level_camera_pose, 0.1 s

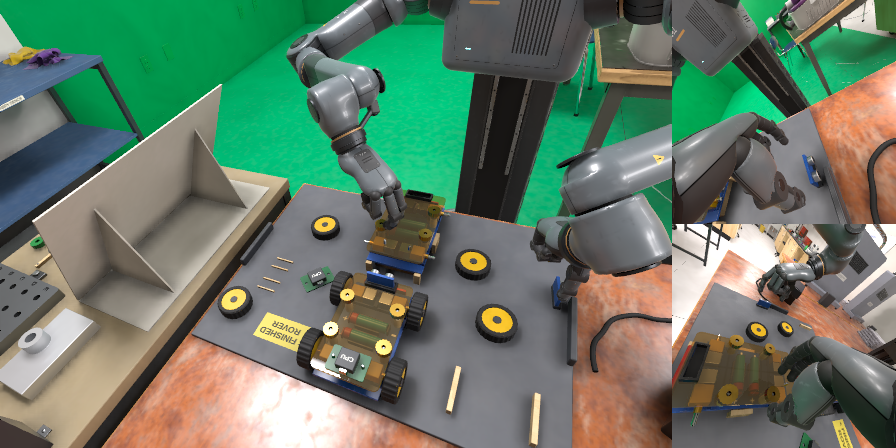R 30 484 524, 0 100 0, 58 0 -82, 43, tips 16 17 123, 26 76 125, 6 76 125, -13 40 67. L 299 509 376, 1 100 2, -15 2 -99, 45, tips 17 -4 123, 27 -88 125, 6 -44 75, -13 -40 66. Camera 595, -8 69 72, 99 12 0
R507621381500600500558500418043t500500500i500500500m500500500r500500500 L575627344501600502485502401045t500500500i500500500m500500500r500500500

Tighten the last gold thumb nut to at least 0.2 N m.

R507623381500600500557500418033t501505500i500495500m500496500
